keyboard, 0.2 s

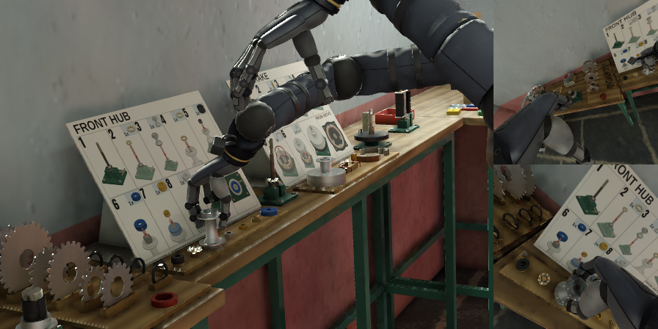R -100 445 1511, 0 100 0, -86 0 51, 28, tips 15 22 125, 24 68 125, 6 61 125, -10 41 61, -21 40 55. L 41 164 1134, 0 100 0, 99 0 -13, 96, tips 15 12 123, 21 -106 124, 4 -106 125, -13 -107 122, -28 -104 102. Base. Camera 1353, -2 22 98, 100 7 0

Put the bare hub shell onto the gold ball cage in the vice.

R> d1 r15 w1 x15
